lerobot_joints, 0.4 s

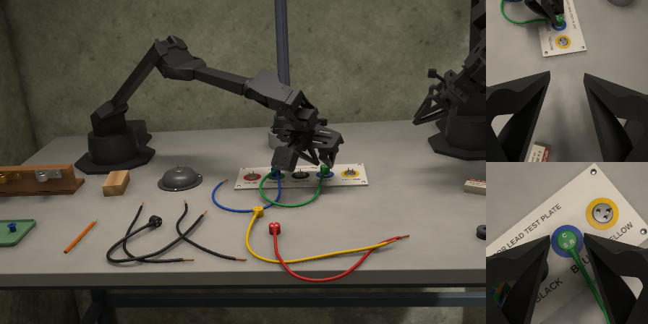R joints 63 50 51 31 75 91, 231 93 35, -40 30 -87, 58 82 1, 36. L joints 9 -17 135 44 74 68, 254 300 142, -19 -65 -74, -97 25 3, 36. Camera 1382 81 511, -92 -14 -37, -11 99 -9
{"right_j1.pos": 63.3, "right_j2.pos": 50.4, "right_j3.pos": 51.5, "right_j4.pos": 30.8, "right_j5.pos": 75.1, "right_j6.pos": 91.1, "right_grip.pos": 55, "left_j1.pos": 9.2, "left_j2.pos": -16.8, "left_j3.pos": 134.6, "left_j4.pos": 44.1, "left_j5.pos": 74.3, "left_j6.pos": 68.2, "left_grip.pos": 55}

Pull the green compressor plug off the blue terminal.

{"right_j1.pos": 63.3, "right_j2.pos": 50.8, "right_j3.pos": 52.3, "right_j4.pos": 31.1, "right_j5.pos": 73.8, "right_j6.pos": 90.7, "right_grip.pos": 55, "left_j1.pos": 9.2, "left_j2.pos": -16.8, "left_j3.pos": 134.6, "left_j4.pos": 44.1, "left_j5.pos": 74.3, "left_j6.pos": 68.2, "left_grip.pos": 55}
